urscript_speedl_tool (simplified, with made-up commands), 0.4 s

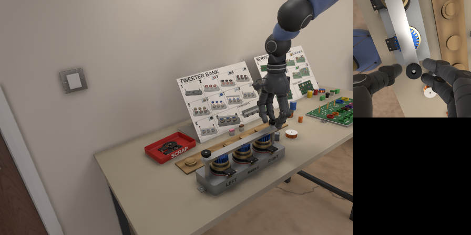R 309 383 764, 1 100 0, -21 0 98, 35, tips 0 -30 177, 15 28 178, -15 28 178. Base. Camera 1382, -4 40 92, 99 11 0

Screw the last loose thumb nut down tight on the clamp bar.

speedl(in_tool([-0.001, 0.000, -0.001, 0.00, -0.01, -0.01]), a=5)
rq_move(224)
set_thumb([0.000, 0.030, 0.000])
set_index([0.000, -0.028, 0.000])
set_middle([0.000, -0.030, 0.000])
set_base([0.000, 0.000, 0.000])
